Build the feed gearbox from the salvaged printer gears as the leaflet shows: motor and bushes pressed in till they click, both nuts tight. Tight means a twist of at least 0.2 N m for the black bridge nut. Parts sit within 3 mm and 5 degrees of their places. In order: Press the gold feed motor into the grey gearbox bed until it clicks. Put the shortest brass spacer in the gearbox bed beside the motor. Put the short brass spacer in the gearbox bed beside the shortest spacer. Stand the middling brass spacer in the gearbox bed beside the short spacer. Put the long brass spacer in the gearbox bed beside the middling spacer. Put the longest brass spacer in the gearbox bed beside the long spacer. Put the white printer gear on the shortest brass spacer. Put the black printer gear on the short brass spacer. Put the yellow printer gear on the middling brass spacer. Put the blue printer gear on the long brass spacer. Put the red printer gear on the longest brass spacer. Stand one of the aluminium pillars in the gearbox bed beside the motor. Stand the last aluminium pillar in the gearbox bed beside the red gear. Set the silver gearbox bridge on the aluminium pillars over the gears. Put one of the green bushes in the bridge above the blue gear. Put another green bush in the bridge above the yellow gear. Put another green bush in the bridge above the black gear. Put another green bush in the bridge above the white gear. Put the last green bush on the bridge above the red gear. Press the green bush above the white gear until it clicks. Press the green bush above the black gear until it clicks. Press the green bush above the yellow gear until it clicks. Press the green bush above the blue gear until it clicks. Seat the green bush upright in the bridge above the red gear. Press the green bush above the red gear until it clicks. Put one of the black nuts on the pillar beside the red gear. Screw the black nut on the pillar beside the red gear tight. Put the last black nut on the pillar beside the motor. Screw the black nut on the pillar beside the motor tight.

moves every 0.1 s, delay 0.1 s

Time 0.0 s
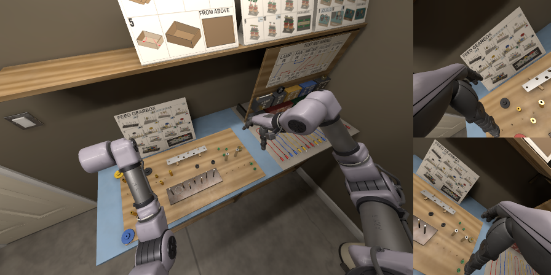C553 R549612335500600500458500591096t515488623i526605624m505606625r484606622l460602603e621604280 L418633321500600500542500409096t515512623i526395624m505394625r484394622l460398603e464628243 E475553

hold
R500497500 L500497500
R500491500e500491500 L500491500e500491500
R500482500e500482500 L500482500e500482500
R500475501e499477501 L500475501e500476501
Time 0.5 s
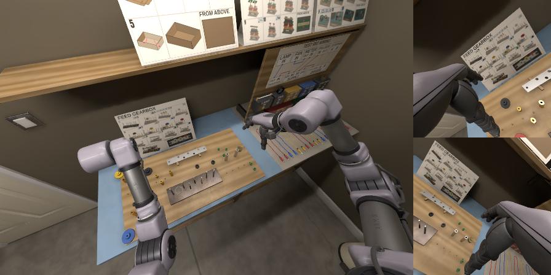C553 R549611335500600500458500591096t515488623i526605624m505606625r484606622l460602603e621604280 L418631321500600500542500409096t515512623i526395624m505394625r484394622l460398603e464628243 E475553

R500473500e498477502 L500473500e499475502
R500476500e499479501 L500476500e500477501
R500478500e500479500 L500478500e500478500
R500479500e500478500 L500479500e500478500
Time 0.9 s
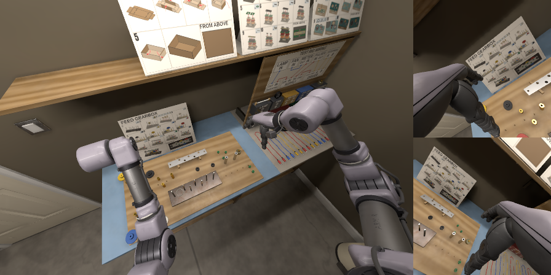C552 R553607334500600500458500591096t515488623i526605624m505606625r484606622l460602603e625601280 L422627320500600500542500409096t515512623i526395624m505394625r484394622l460398603e468625243 E475553

R500483500e501479498 L500482500e501480498
R500490500e502484497 L500490500e501486497
hold
hold
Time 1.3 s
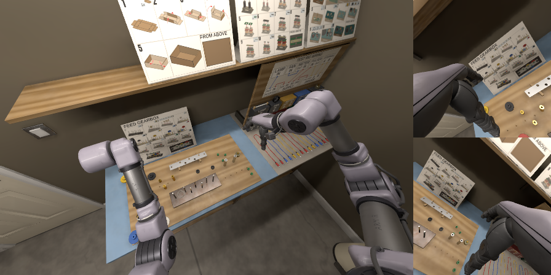C552 R550613339500600500458500591096t515488623i526605624m505606625r484606622l460602603e622605284 L419633323500600500542500409096t515512623i526395624m505394625r484394622l460398603e465629246 E475553

hold
hold
hold
R499500499500500501500
R495500498499500503500
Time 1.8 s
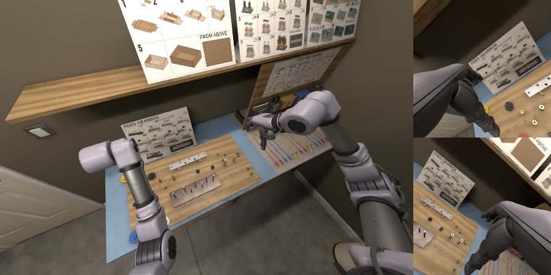C552 R550613339500600500458500591096t515488623i526605624m505606625r484606622l460602603e622605284 L419634323500600500542500409096t515512623i526395624m505394625r484394622l460398603e465629246 E475553

R490501496498500506500
R483501494497500511500
R476501491495500516500
R470499488492500521500
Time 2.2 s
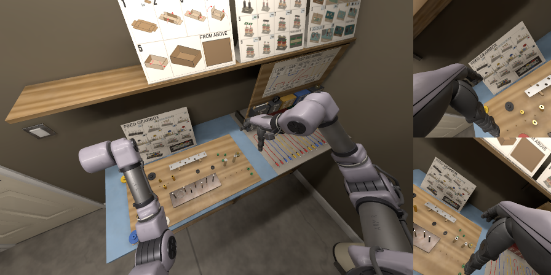C552 R546614337492600498458499591096t515488623i526605624m505606625r484606622l460602603e622606283 L419634323500600500542500409096t515512623i526395624m505394625r484394622l460398603e466629246 E475553

R466496485490501525500
R464492483487502529500
R462485481483504534500
R463478481478505537500
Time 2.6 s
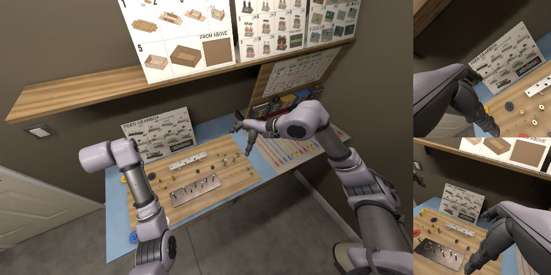C552 R531612330459590484460497591096t515488623i526605624m505606625r484606622l460602603e622610281 L419634323500600500542500409096t515512623i526395624m505394625r484394622l460398603e465629246 E475553

R467472483473507540500
R472466486466509544500
R481461491458511547500
R492459499448513551500
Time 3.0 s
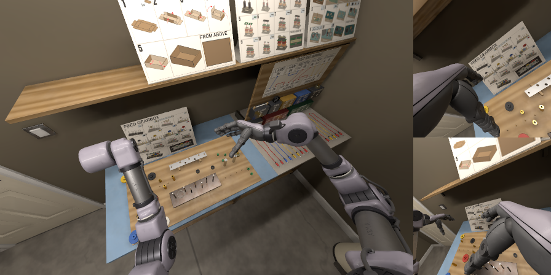C552 R515599322418544465467512593096t515488623i526605624m505606625r484606622l460602603e621615276 L419634323500600500542500409096t515512623i526395624m505394625r484394622l460398603e465629246 E475553

R506464510438514553500
R521477523431513553500
R535495536427513553500
R546518546423515553500
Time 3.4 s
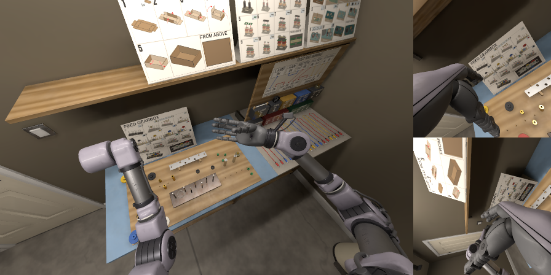C552 R516581327413453485457558569096t515488623i526605624m505606625r484606622l460602603e622624266 L419634323500600500542500409096t515512623i526395624m505394625r484394622l460398603e465629246 E475553

R554544549422516553500
R559573545420519554500
R559598531422521552500
R558616512422525552500
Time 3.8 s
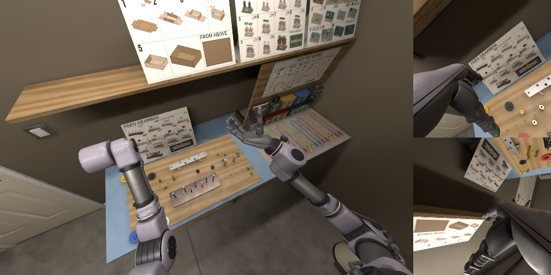C552 R539596349468438572418556512096t515488623i526605624m505606625r484606622l460602603e622631251 L419634323500600500542500409096t515512623i526395624m505394625r484394622l460398603e465629246 E475553

R550620492427528548500
R540609479434530544500
R529590475441531540500 L500500500
R517562479452531534500
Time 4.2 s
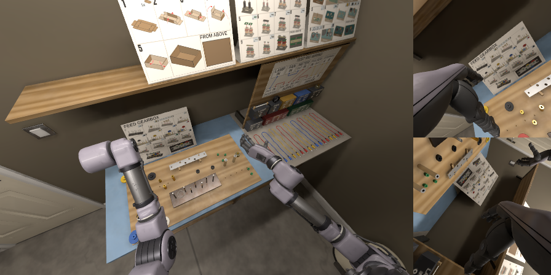C552 R562646350517532593402500518096t515488623i526605624m505606625r484606622l460602603e622635235 L419634323500600500542500409096t515512623i526395624m505394625r484394622l460398603e465629246 E475553

R507540486460529529500
R499524492466527526500
R495511496471525522500
R492505497476522518500
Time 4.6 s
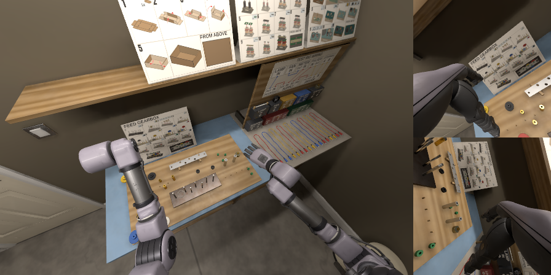C552 R566668342520585548423484562096t515488623i526605624m505606625r484606622l460602603e619638237 L419634323500600500542500409096t515512623i526395624m505394625r484394622l460398603e466629246 E475553

R491502496479519515500
R491500496482515513500
R492499496485512510500
R494498497489510507500
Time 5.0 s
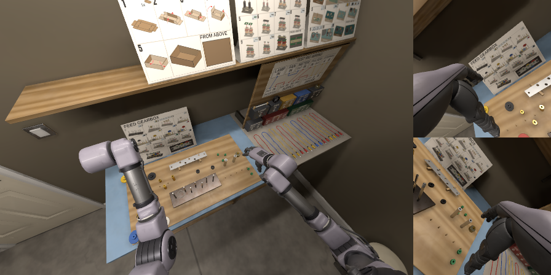C552 R562670339507599514447492584096t515488623i526605624m505606625r484606622l460602603e614640244 L419634323500600500542500409096t515512623i526395624m505394625r484394622l460398603e466629246 E475553

R495498497491508505500
R497499498495504503500
hold
R500500500499501500500
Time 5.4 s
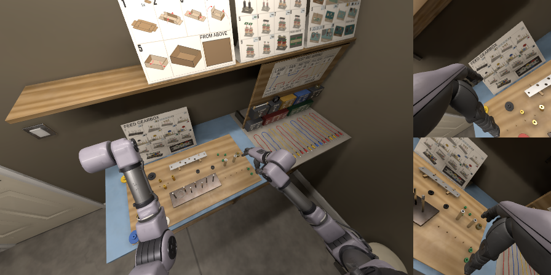C552 R560670337500600501457499590096t515488623i526605624m505606625r484606622l460602603e612641248 L419634323500600500542500409096t515512623i526395624m505394625r484394622l460398603e466629246 E475553

hold
R500500500500500500500
hold
R500500500 L497503494
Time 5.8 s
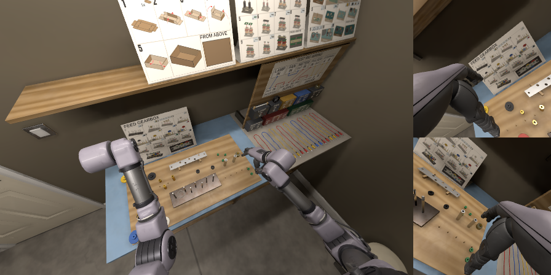C552 R560670337500600500458500591096t515488623i526605624m505606625r484606622l460602603e612641248 L419634323500600500542500409096t515512623i526395624m505394625r484394622l460398603e466629246 E475553

L492508484
L486515473
L482519465
L479521460
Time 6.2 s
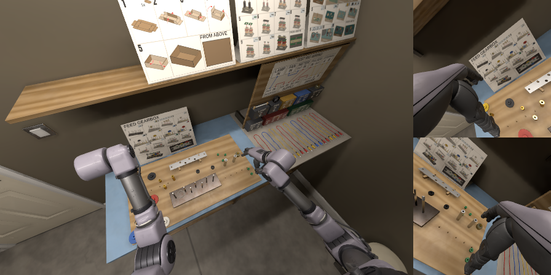C552 R560670337500600500458500591096t515488623i526605624m505606625r484606622l460602603e612641248 L416637317500600500542500409096t515512623i526395624m505394625r484394622l460398603e464633242 E475553

L478521459
L478521459
L478522459
L479522460
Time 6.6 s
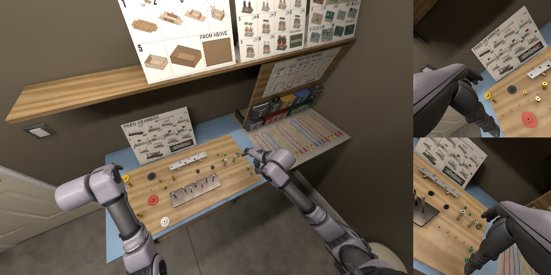C552 R560670337500600500458500591096t515488623i526605624m505606625r484606622l460602603e612641248 L407645300500600500542501409096t515512623i526395624m505394625r484394622l460398603e457644228 E475553

L479521459
L479521459
L478522459
L479521460
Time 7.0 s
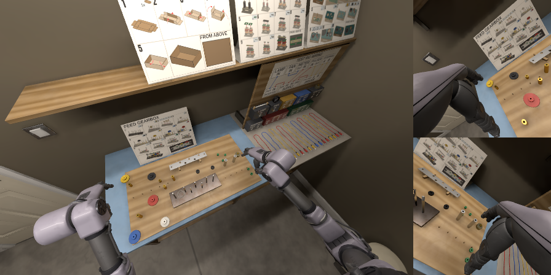C552 R560670337500600500458500591096t515488623i526605624m505606625r484606622l460602603e612641248 L398654283500600500542500409096t515512623i526395624m505394625r484394622l460398603e445652207 E475553

L478521459
L478522458
L479521459
L482518466
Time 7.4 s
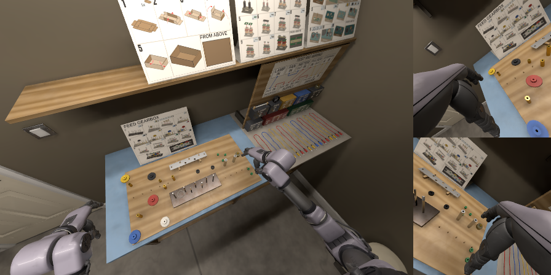C552 R560670337500600500458500591096t515488623i526605624m505606625r484606622l460602603e612641248 L389663266500600500542500409096t515512623i526395624m505394625r484394622l460398603e430651178 E475553

L485515472
L491509483
hold
hold
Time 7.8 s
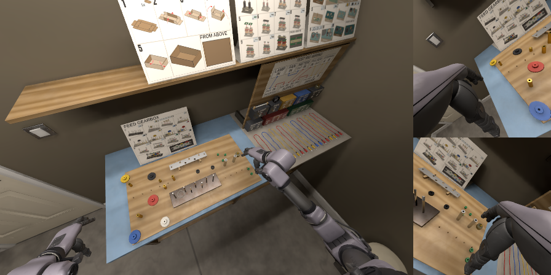C552 R560670337500600500458500591096t515488623i526605624m505606625r484606622l460602603e612641248 L383669255500600500542500409096t515512623i526395624m505394625r484394622l460398603e419641157 E475553

hold
hold
E496508
E488524
E481539
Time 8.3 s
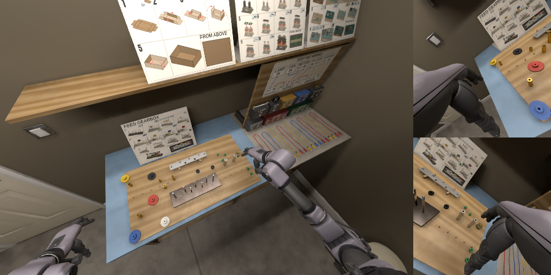C552 R560670337500600500458500591096t515488623i526605624m505606625r484606622l460602603e612641248 L383669254500600500542500409096t515512623i526395624m505394625r484394622l460398603e418641157 E475553

E481538
hold
hold
hold
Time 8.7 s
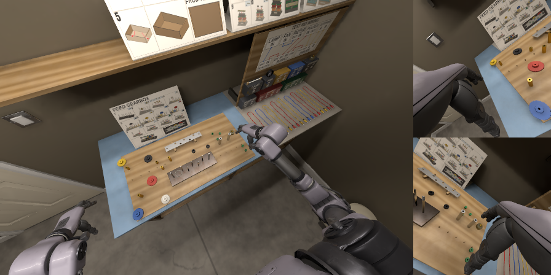C561 R552668340500600500454500589096t515488623i526605624m505606625r484606622l460602603e608639253 L379668250500600500546500411096t515512623i526395624m505394625r484394622l460398603e418640154 E471561

hold
hold
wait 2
R499507509500502500500t500503501i500497501m500497500r500497500l501498501
R497514519500504500500t500507501i499493501m500493500r501493500l501495503
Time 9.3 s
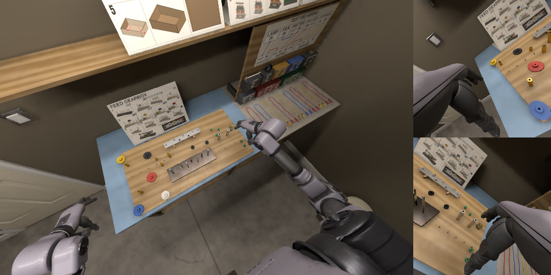C562 R551668341500600500453500588096t515488623i526605624m505606625r484606622l460602603e608639255 L379668249500600500547500412096t515512623i526395624m505394625r484394622l460398603e419639154 E471562

R493521528500505500500t500510501i499490501m500490500r501490500l502493504 L499500500
R493525534500506500500t500511500i499490500m500489500r501489500l501494503
R492528537500507500500t500510500i499490500m500489500r501489500l501493503
R493528538501507500500i499490500m500489500r501490500l502493503
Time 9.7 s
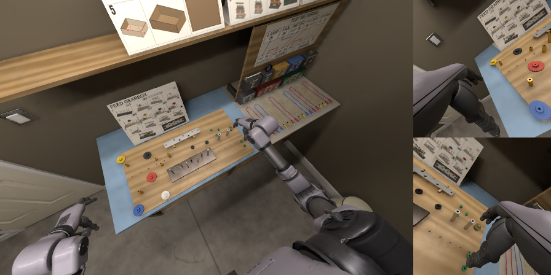C562 R549676352500600499459500591083t515498624i525595626m505596625r485596622l462595607e595645259 L379668249500600500547500412096t515512623i526395624m505394625r484394622l460398603e420639154 E471562

R492527537501507499500t500514500m500496500r501494500l501494502
R493527536501507499500t500502500i500501500r500499500l500499500
R492528538501508500500t500502500i500500499m500498500r500499500l500499500
R494527536501507500500i500499500r500499500l500498500
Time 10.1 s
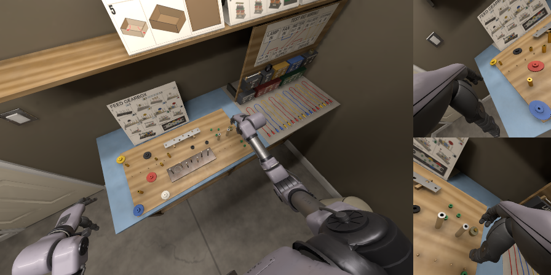C562 R546687367500600499468501595062t515510624i524586626m505588625r486587622l463588609e578647268 L379668249500600500547500412096t515512623i526395624m505394625r484394622l460398603e420639154 E471562

R494522530501506500500
R495516522501505499500
R498508511
hold
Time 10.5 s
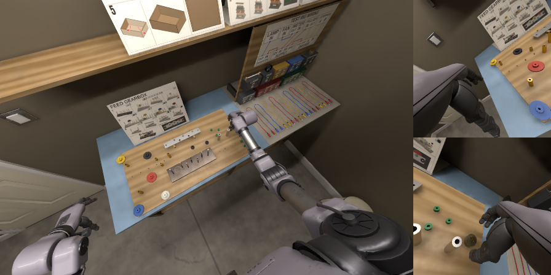C562 R544696379500600499477501597062t515508624i524585626m505586625r486586622l464586609e567644277 L379668249500600500547500412096t515512623i526395624m505394625r484394622l460398603e420639154 E471562

R501500501
hold
R500502500t500501500i500499500m500498500r500498500l500498500
R500514500t500505500i500496500m500495500r500495500l501495500
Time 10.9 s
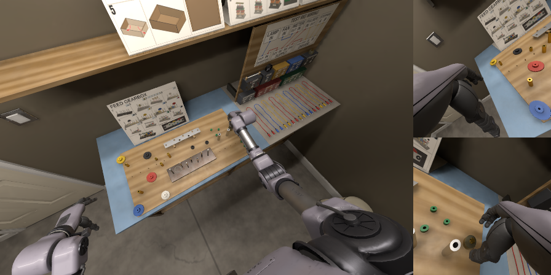C562 R544697380500600500477500597062t515508624i524585626m505586625r486586622l464586609e566643278 L379668249500600500547500412096t515512623i526395624m505394625r484394622l460398603e419639154 E471562

R500527500m500495500l501495500
R500530499t500505500i500496500m500495500r500495500l501495500
R500525499t500504500i500496500m500495500r500495500l501495500
R500518500t500504500i500495500m500495500r500495500l501495500
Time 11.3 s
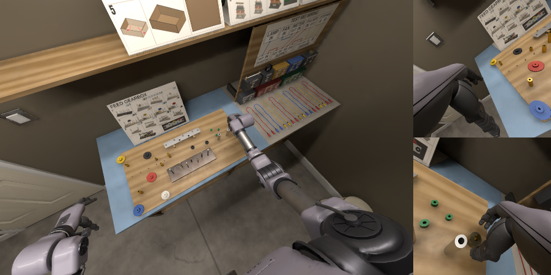C562 R544706380500600500477500597053t515512624i524581626m505581625r486581622l465580609e564643279 L379668249500600500547500412096t515512623i526395624m505394625r484394622l460398603e419639154 E471562

R500511501501500500500t500504500i500495500m500495500r500495500l501495500
R500506500t500504500i499494500m500495500r500495500l501495500
R500503499t500504500i499494500m500495500r500495500l501495500
Rt500504500i499494500m500495500r500495500l501495500
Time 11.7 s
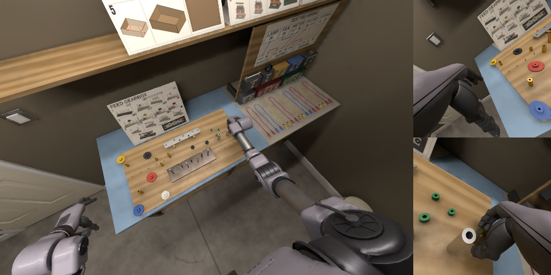C562 R544711380500600500477500597043t515517624i523575626m505574625r487575622l466574609e562643279 L379668249500600500547500412096t515512623i526395624m505394625r484394622l460398603e419639153 E471562

Rt500504500i499494500m500495500r500495500l501495500
Rt500504500i499494500m500495500r500495500l501495500
Rt500505500i499493500m500499500r500495500l501495500
Rt500505500i499493500m500501500r500495500l501495500
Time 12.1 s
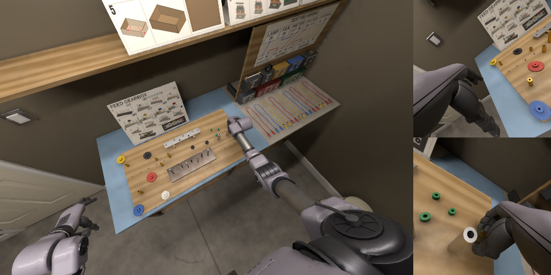C562 R544712380500600500477500597032t515521624i522568626m505569626r487569622l468568609e562643279 L379668249500600500547500412096t515512623i526395624m505394625r484394622l460398603e419639154 E471562

R500501500t500507499i500495499m500498499r501493500l501495500
Rt501519495i499490496m500494498
Rt502521494i499489496m500493498r500497500
Rt501516496i499491497m500496499
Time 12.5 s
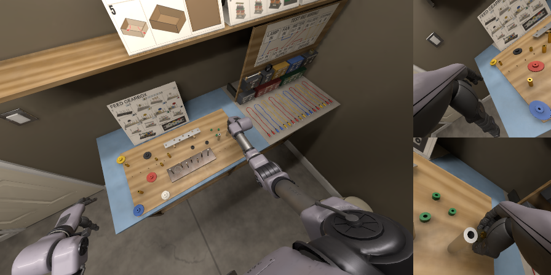C562 R544712380500600500477500597028t515523625i522566626m505568625r488562622l469562609e562643279 L379668249500600500547500412096t515512623i526395624m505394625r484394622l460398603e419639153 E471562

Rt501504500i500497500m500499500r500501500l500501500
Rt500498501i500500501m500501500r500502500
Rt500498501i500501501r500502500l500502500
Rt500498500i500501500m500501500r500502500l500502500
R501499500t500498500m500501500r500502500l500502500
R500496500t500496500i500503500m500503500r500504500l499504500
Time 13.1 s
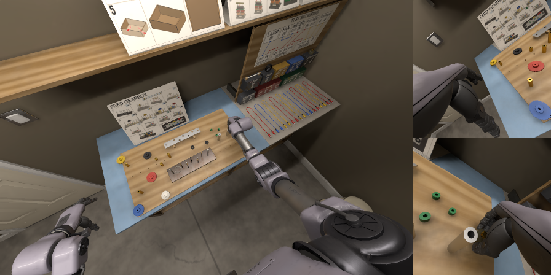C562 R544712380500600500477500597032t515522625i522567627m505569625r488563622l468564609e562643279 L379668249500600500547500412096t515512623i526395624m505394625r484394622l460398603e419639153 E471562

R500491500t500494500i501508499m500507500r499509500l498508500
R500485500t500492499i501513499m500510500r499515500l497512500
R501476500t500491499i501513499m500511500r499515500l497513500
R500470500t500490500i501511500m500511500r499514500l497514500
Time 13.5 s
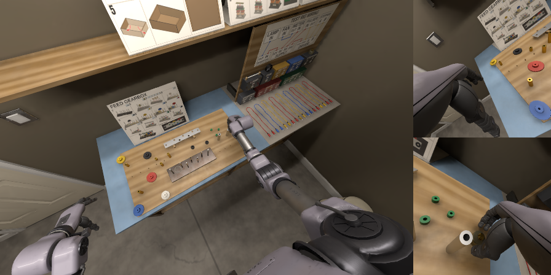C562 R544707380500600500477500597047t515515625i523577626m505577625r487575622l466574610e563643279 L379668249500600500547500412096t515512623i526395624m505394625r484394622l460398603e419639154 E471562

R500474500t500494500m500506500l498510500
R500482500m500503500
R500491500t500501500
hold
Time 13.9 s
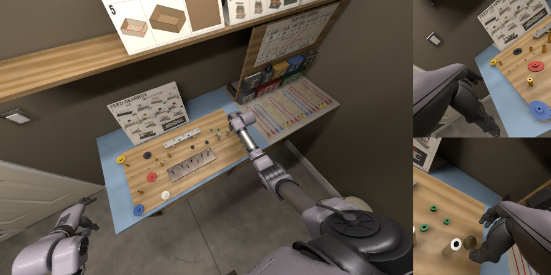C562 R544697380500600501477499597063t515508625i524585626m505585625r486586622l464586610e566644277 L379668249500600500547500412096t515512623i526395624m505394625r484394622l460398603e419639153 E471562

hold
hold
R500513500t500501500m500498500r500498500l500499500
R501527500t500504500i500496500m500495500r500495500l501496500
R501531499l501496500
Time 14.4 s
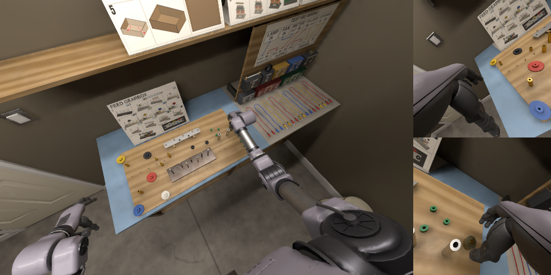C562 R544699380500600500477500597062t515509625i524585626m505585625r486586622l464586610e566644277 L379668249500600500547500412096t515512623i526395624m505394625r484394622l460398603e419639153 E471562

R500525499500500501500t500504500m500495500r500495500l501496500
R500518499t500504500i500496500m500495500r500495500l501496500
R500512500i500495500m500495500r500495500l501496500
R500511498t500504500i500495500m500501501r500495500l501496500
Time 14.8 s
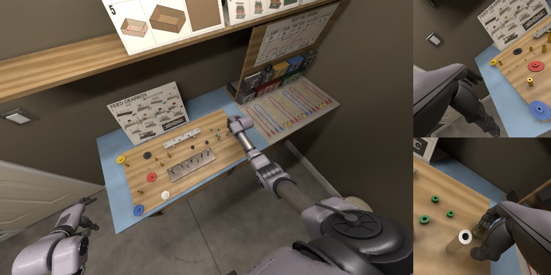C562 R544709381499600501477499597052t515513625i524581626m505579625r486579622l465580610e563643279 L379668249500600500547500412096t515512623i526395624m505394625r484394622l460398603e419639153 E471562

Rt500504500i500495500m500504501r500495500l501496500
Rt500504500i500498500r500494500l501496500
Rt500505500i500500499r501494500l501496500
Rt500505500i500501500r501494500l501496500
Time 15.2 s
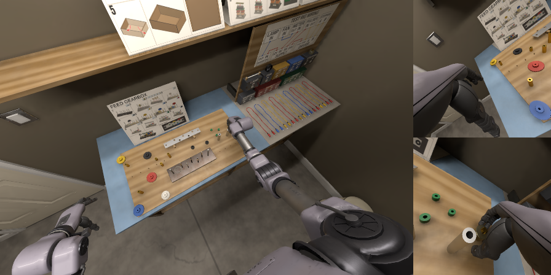C562 R544711380499600501477499597047t515517625i523578626m505580626r487573622l466575610e562643279 L379668249500600500547500412096t515512623i526395624m505394625r484394622l460398603e420639153 E471562

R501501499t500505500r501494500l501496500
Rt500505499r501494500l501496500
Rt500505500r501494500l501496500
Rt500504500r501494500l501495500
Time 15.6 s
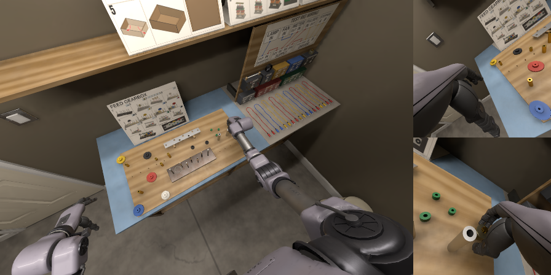C562 R544712380499600500477500597042t515523625i523580626m505581626r488565622l467570610e562643279 L379668249500600500547500412096t515512623i526395624m505394625r484394622l460398603e419639153 E471562

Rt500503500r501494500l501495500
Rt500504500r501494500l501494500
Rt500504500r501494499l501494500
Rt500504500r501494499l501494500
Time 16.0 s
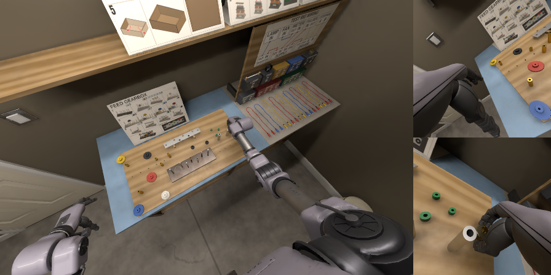C562 R544712380499600500477500597038t515528624i523580626m505581626r488558622l468564610e562643279 L379668249500600500547500412096t515512623i526395624m505394625r484394622l460398603e419639153 E471562

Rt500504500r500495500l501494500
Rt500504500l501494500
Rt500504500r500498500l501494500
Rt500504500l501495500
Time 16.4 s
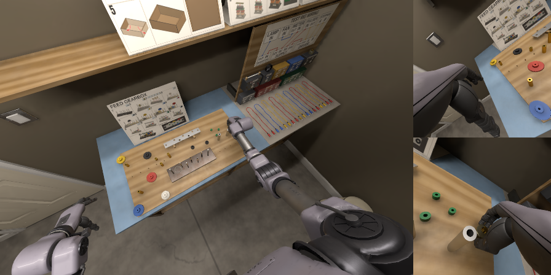C562 R544712380499600500477500597033t515532624i523580626m505581626r489552622l470557610e562643279 L379668249500600500547500412096t515512623i526395624m505394625r484394622l460398603e419639153 E471562

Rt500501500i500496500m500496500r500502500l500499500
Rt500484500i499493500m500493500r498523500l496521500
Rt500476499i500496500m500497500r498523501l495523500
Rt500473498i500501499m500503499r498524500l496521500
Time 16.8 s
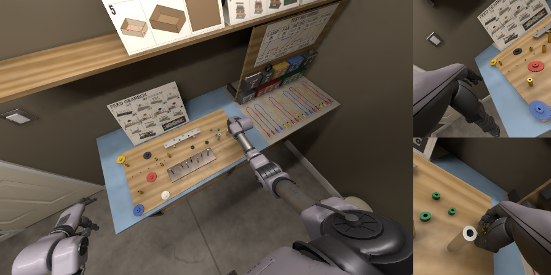C562 R544712380499600500477500597031t515532625i523578626m505578626r488556622l470557610e562643279 L379668249500600500547500412096t515512623i526395624m505394625r484394622l460398603e419639153 E471562

Rt500484499i501509499m500509499r499513500l497513499
R500499500t500493500i501510500m500508500r499512499l498511499
R500498500t500500501m500505500
R500493500i500503500
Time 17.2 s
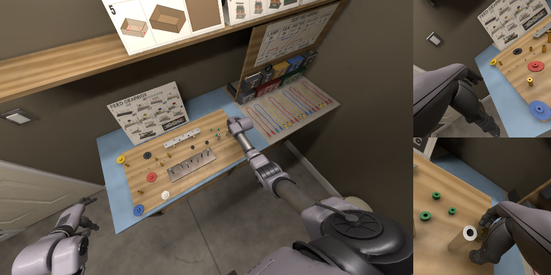C562 R544712380499600500477500597061t515507624i524583625m505584625r486581622l465581610e562643279 L379668249500600500547500412096t515512623i526395624m505394625r484394622l460398603e419639153 E471562

R500487500
R500479501
R500473500
R500472500
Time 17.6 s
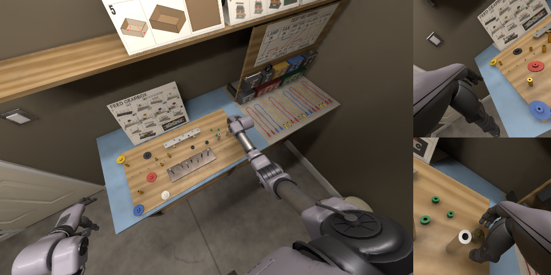C562 R544706380499600500477500597062t515508625i524586625m505586625r486586621l464585609e564643278 L379668249500600500547500412096t515512623i526395624m505394625r484394622l460398603e419639154 E471562

R500478500
R500487501
R501495500
hold
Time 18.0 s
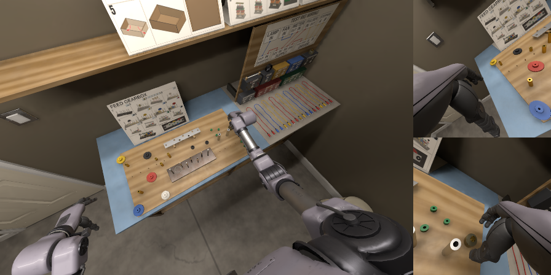C562 R544697380499600500477500597062t515508625i524586625m505586625r486586621l464585609e567644277 L379668249500600500547500412096t515512623i526395624m505394625r484394622l460398603e419639153 E471562

R500500500
Ri500499500l500499500
R499509501t500504500i500496500m500496500r500496500l501495500
R498522503t500505500i499494500m500495500r500495500l501494500
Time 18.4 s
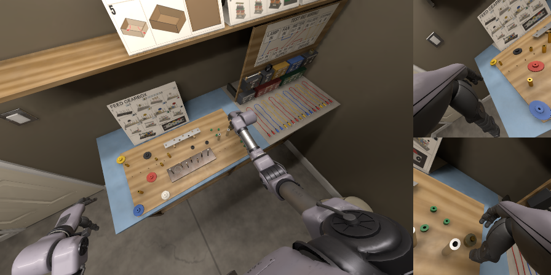C562 R544697380499600500477500597062t515508625i524585625m505585625r486586621l464585609e567644277 L379668249500600500547500412096t515512623i526395624m505394625r484394622l460398603e419639153 E471562

R497530503m500495500r500495500l501495500
R498527503t500504500i500495500m500495500r500495500l501494500
R499522501t500504500i500495500m500495500r500495500l501494500
R500515501t500504500i500495500m500495500r500495500l501494500
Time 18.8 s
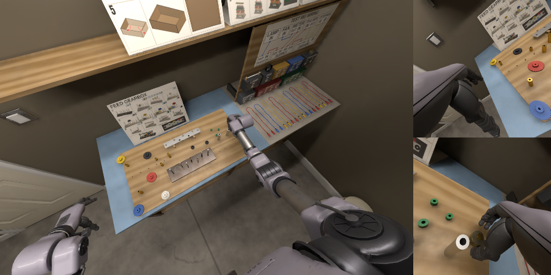C562 R544708381499600500477500597050t515514625i523579625m505579625r486579621l466577609e563642280 L379668249500600500547500412096t515512623i526395624m505394625r484394622l460398603e419639154 E471562

R500508500t500504500i500495500m500495500r500495500l501495500
R500504500t500504500i500495500m500495500r500495500l501495500
R500502500t500504500i500496500m500495500r500495500l501495500
Rt500505500i500496500m500495500r500495500l501495500
